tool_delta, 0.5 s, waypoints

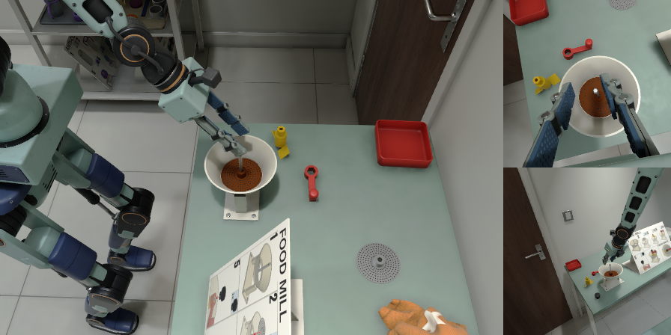R -42 691 563, 57 82 -5, -10 0 -100, 42. Camera 888, -2 82 58, 100 2 0

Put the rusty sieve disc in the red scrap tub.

R451511563499501502500
